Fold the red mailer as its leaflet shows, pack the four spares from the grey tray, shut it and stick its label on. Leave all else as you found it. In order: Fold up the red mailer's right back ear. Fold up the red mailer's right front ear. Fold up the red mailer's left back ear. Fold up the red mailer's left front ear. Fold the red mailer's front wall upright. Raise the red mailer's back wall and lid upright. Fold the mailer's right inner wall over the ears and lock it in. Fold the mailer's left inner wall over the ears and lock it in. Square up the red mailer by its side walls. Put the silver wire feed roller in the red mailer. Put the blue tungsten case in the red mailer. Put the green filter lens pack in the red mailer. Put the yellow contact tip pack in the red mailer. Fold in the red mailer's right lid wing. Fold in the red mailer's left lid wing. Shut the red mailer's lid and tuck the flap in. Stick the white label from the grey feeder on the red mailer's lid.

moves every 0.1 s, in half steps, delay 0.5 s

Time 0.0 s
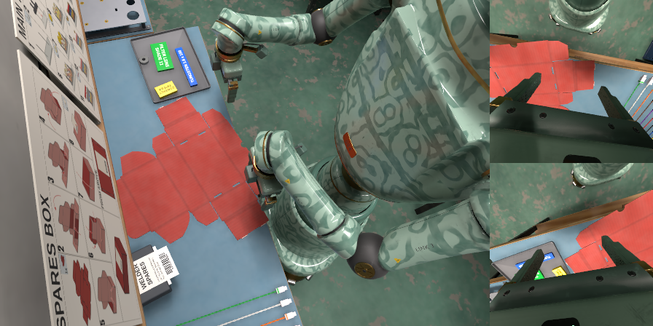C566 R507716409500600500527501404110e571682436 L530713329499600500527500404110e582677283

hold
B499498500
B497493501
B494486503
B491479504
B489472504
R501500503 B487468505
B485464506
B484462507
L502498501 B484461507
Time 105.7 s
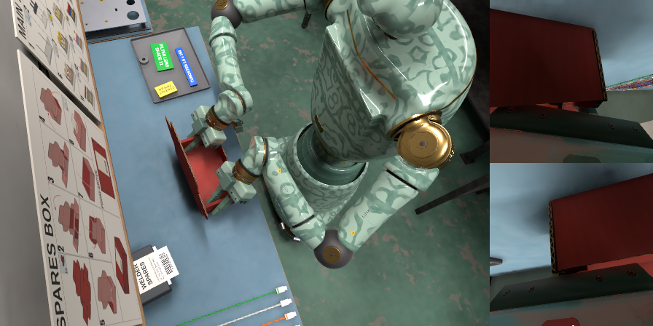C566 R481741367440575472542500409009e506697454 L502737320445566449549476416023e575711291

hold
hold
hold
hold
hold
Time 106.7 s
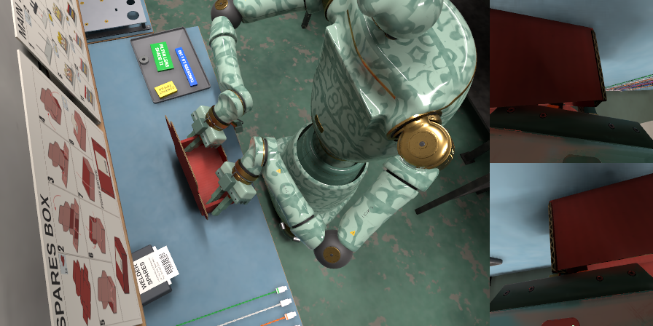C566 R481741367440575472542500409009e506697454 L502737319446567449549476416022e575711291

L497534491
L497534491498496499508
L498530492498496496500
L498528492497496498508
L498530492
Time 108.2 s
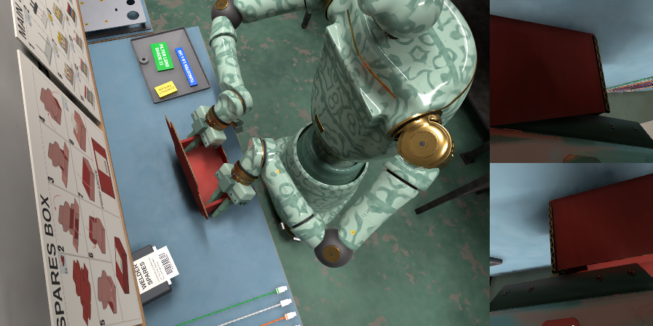C566 R481741367440575472542500409009e506697454 L502739319447567448551476417026e576712292

L497536493496500502508
hold
hold
hold
hold
hold
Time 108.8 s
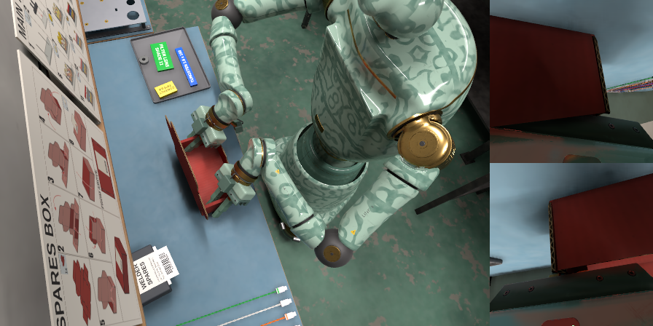C566 R481741367440575472542500409009e506697454 L502739319447567448551476417026e576712292

hold
hold
hold
L497534493498500503509
L499536494
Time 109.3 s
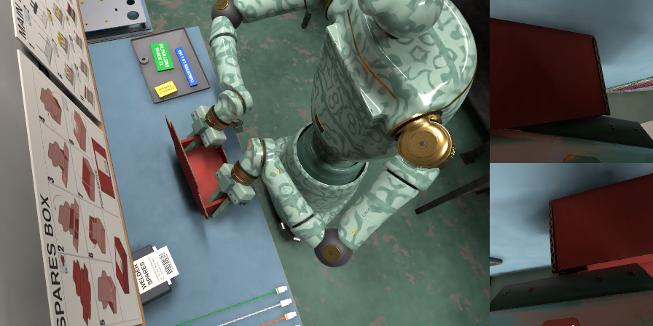C566 R481741367440575472542500409009e506697454 L502739319447567448550475417027e576712292

L499536494497500505509
L499534494498500506509
hold
hold
hold
hold
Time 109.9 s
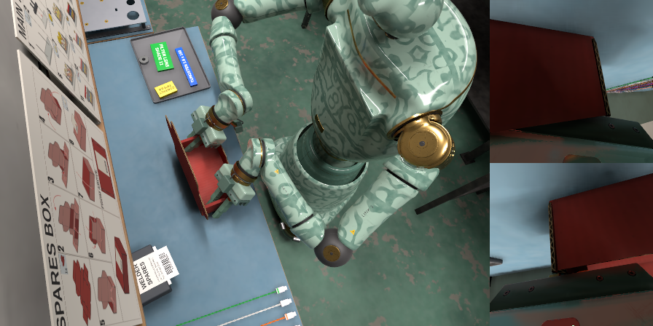C566 R481741367440575472542500409009e506697454 L502740319448568448550475417028e576713292

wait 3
L492506497496500507510
L489486502496502507504
L487480501
L494488501497500508500
L500498500
hold
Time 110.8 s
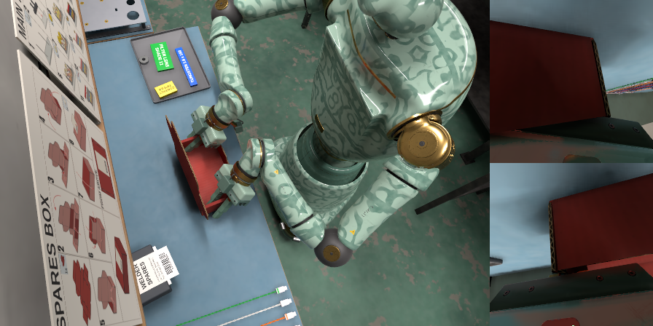C566 R481741367440575472542500409009e506697454 L502740319449569448550475417031e576713292

hold
hold
hold
hold
L500502500
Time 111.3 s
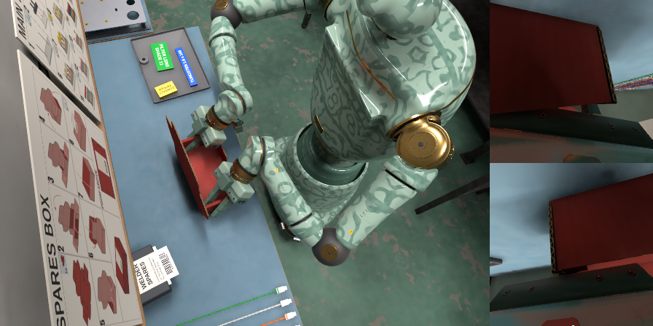C566 R481741367440575472542500409009e506697454 L501737319446566447551475417032e575713293

L502502501
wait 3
L491506496
L486510493500500500491
L490508493
hold
hold
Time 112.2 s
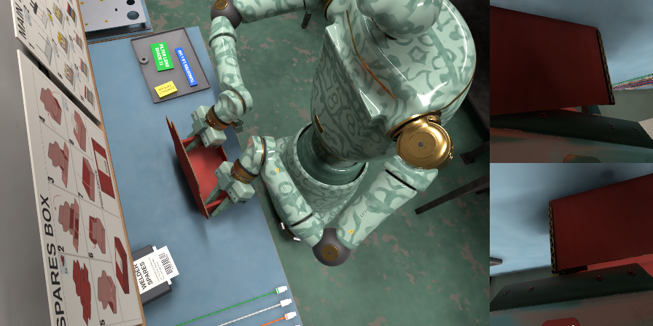C566 R481741367440575472542500409009e506697454 L501737319446566447551475417032e575713293

hold
hold
L497504501498498499497
hold
hold
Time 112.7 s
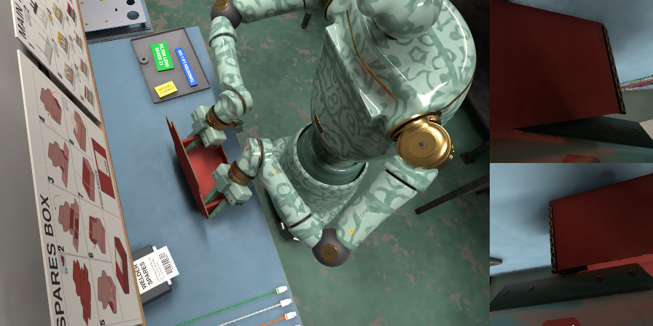C566 R481741367440575472542500409009e506697454 L499738318446566447551475417032e575712292

hold
L498512499498498499496
L499524497498498499509
L501532496497496498509
L501534496497496498500
L499530497497496501509
L498530496
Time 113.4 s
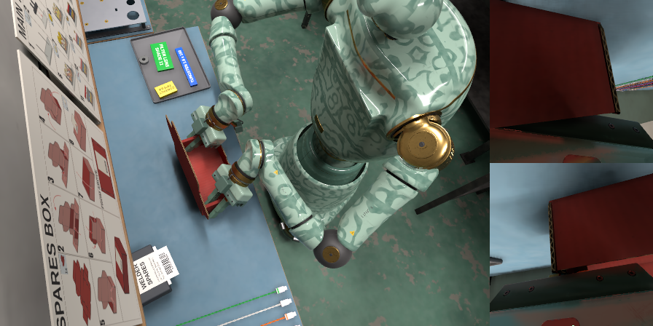C566 R481741368440575472542500409009e506697454 L499738318445566449550476417024e575712292

hold
L498528496
hold
hold
L498528496494498506500
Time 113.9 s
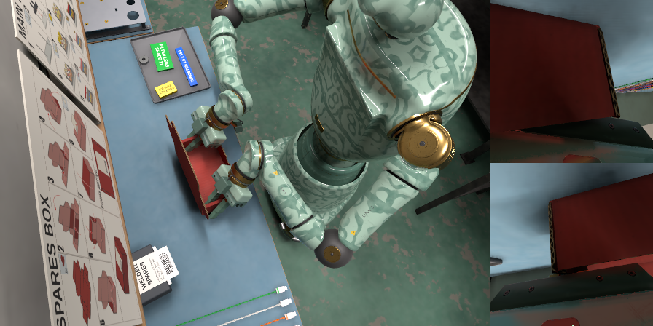C566 R481741368440575472542500409009e506697454 L500739318446568449549476416026e575712291

hold
hold
L498530496
L499532494
L499534494
hold
L497534493
hold
L497534493
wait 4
L499522494491498506510
L499510497488498504505
L498496499487498505500
L499486502488498507495
L499488502492498504495
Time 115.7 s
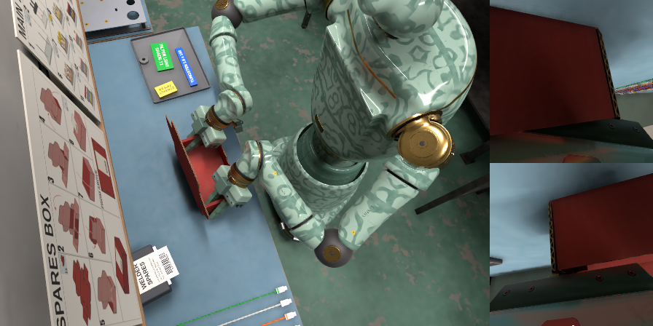C566 R481741368440575472542500409009e506697454 L500740318448569450549476416026e575712292

L500494500495500504495
L500500500496500502495
hold
L498502499497498501495
hold
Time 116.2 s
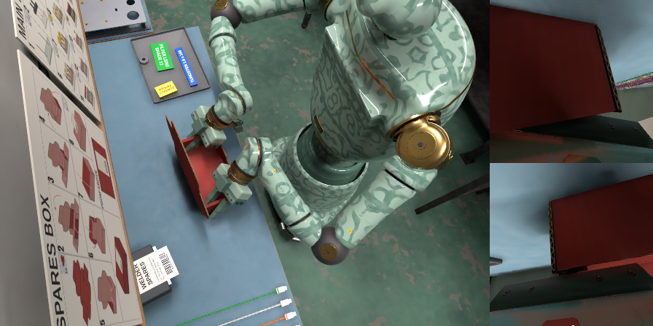C566 R481741367440575472543500410009e506697454 L500738318448566445549471418027e575714294

L497502498502494504504
L498502499508494506500
L498502499510494507504e503496492
L496502499510496507500
L496502499510496507504
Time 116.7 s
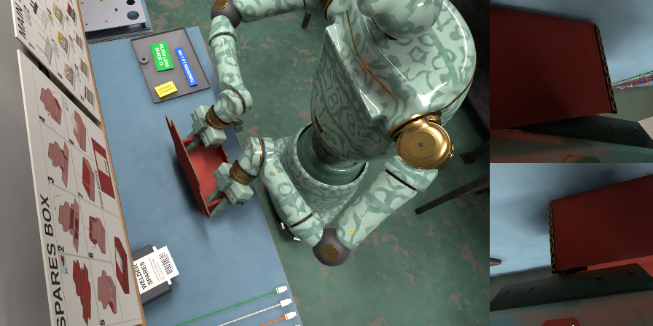C566 R481741367441575471543499410009e506697455 L500737318446565447548472417024e575713293

L496502499512496508500
L498504499513496506504
L498502499513496506500
L497502498505494503504
hold
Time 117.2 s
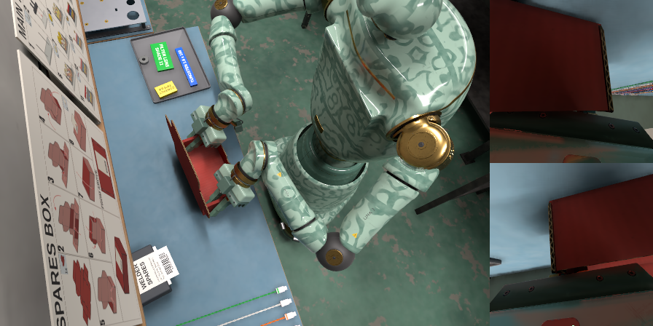C566 R481741367441575471543499410009e506697455 L500737319443568454550484415019e577712290

L498502496497494501504
hold
hold
R499510502503502499517
R496502502
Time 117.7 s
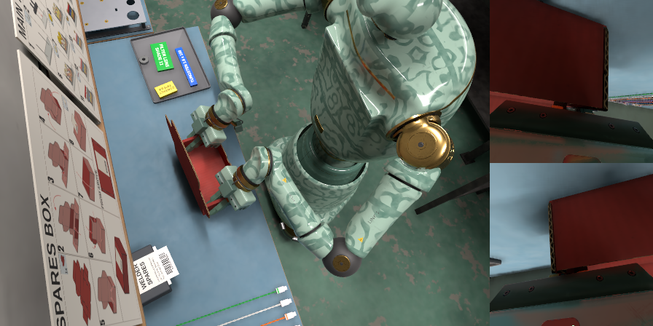C566 R481741367441575471543499410009e506697455 L500737319439570462550496413013e580711287

R494498501
L498502496496492499504
L498504499497496498504
R502500501
hold
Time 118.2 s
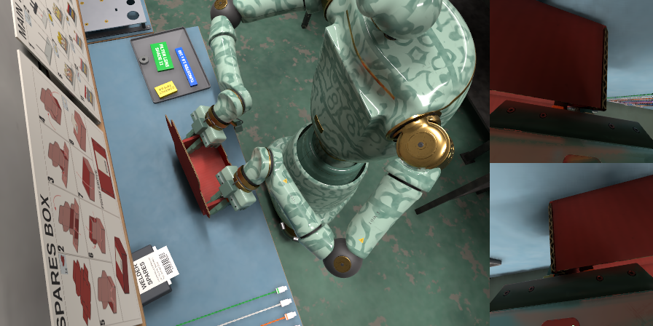C566 R481741367441576472543500410026e506697454 L500737319439570463549497413012e580710286

hold
hold
hold
hold
hold
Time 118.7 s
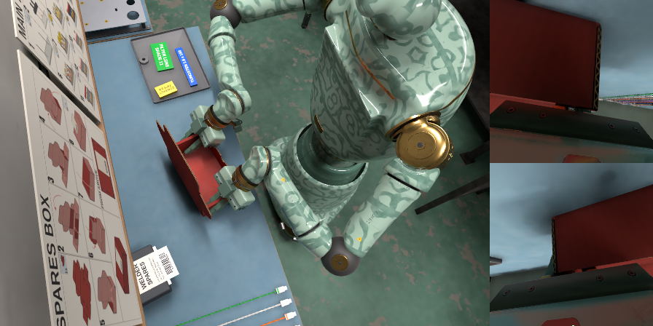C566 R480741368441576472543500410026e506697454 L499737319440569461551496414009e580711287

R501500503
Re498494503
R502500501
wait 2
L500500500498504499500
L499500502498508499500
L501500503497510498500
L501500503498512499500
